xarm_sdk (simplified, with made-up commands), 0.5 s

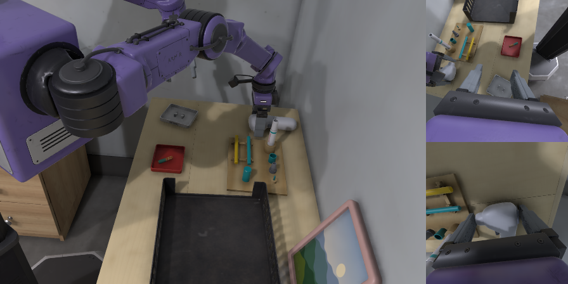R 638 -281 792, -5 -6 -100, 82 56 -7, 94. L 500 -82 945, -40 -52 -75, -59 78 -22, 62. Base. Camera -224 -663 1517, 64 40 -66, 58 -81 7
right.set_servo_cartesian([637.9, -281.1, 791.8, -175.9, 1.2, 124.4])
right.set_gripper_position(848)
left.set_servo_cartesian([500.2, -82.1, 945.1, -163.5, -38.1, -153.2])
left.set_gripper_position(565)
base.move(0.0, 0.0, 0.0)

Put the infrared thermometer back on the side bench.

right.set_servo_cartesian([637.9, -281.0, 807.8, -175.8, 1.1, 124.4])
right.set_gripper_position(847)
left.set_servo_cartesian([500.0, -82.1, 945.1, -163.5, -38.1, -153.2])
